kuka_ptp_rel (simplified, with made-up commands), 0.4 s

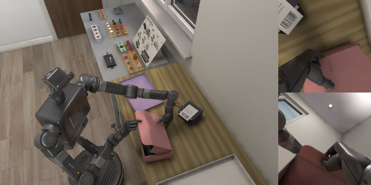R joints 39 16 -81 101 -96 -54 121, 426 130 1106, 81 59 0, 0 0 100, 0, tips 15 41 123, 16 56 126, 6 44 63, -10 42 56, -22 41 52. L joints 63 22 -25 45 61 -107 58, 560 213 1009, -46 -76 -47, -45 -26 86, 67, tips 15 8 124, 16 -104 124, 7 -44 74, -10 -40 66, -22 -39 59. Torso joints 375. Base. Camera 692 -591 2304, -22 61 -76, 95 32 -2

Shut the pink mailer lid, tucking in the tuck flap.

R: PTP_REL {A1 0.69, A2 -4.37, A3 -2.80, A4 -12.41, A5 -11.75, A6 -11.09, A7 11.81}
R: SET_thumb({thumb_x -0.4, thumb_y -1.3, thumb_z 0.5})
R: SET_little({little_x -0.3, little_y 0.8, little_z -0.9})
L: PTP_REL {A1 -0.20, A2 0.12, A3 0.08, A4 0.49, A5 0.07, A6 -0.14, A7 0.22}
L: GRIP(62.3)
L: SET_index({index_x -0.3, index_y 2.2, index_z 0.5})
